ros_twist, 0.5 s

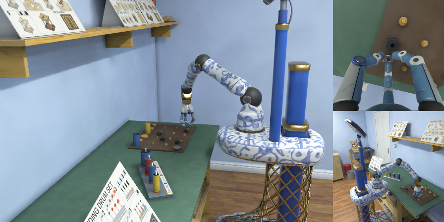R 475 -337 57, 0 0 -100, 99 -10 0, 19, tips 0 -17 147, 15 9 147, -15 8 147. Base. Camera 43 1728 772, 26 -93 -28, -97 -26 -3

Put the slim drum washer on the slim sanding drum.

twist: {linear: {x: -0.007, y: 0.220, z: 0.060}, angular: {x: -0.01, y: 0.01, z: 0.00}}
gripper: {position: 0.003}
thumb: {thumb_x: 0.000, thumb_y: 0.003, thumb_z: -0.002}
index: {index_x: -0.004, index_y: -0.002, index_z: -0.003}
middle: {middle_x: 0.004, middle_y: -0.001, middle_z: -0.001}
cmd_vel: {linear: {x: 0.000, y: 0.000}, angular: {z: 0.000}}
